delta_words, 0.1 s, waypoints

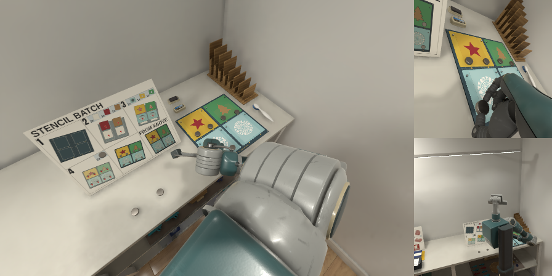R 4 615 306, 0 100 1, 15 -1 99, 13, tips 17 27 106, 17 65 108, 6 45 64, -11 42 57, -22 41 52. Base. Head -49 57. Camera 673, 0 84 54, 100 0 0

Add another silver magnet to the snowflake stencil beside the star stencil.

R right 45 down 11 away 17 cw 11 close 4t500502499i500497498m500500500r500500500l500500500 B500499500 E498500
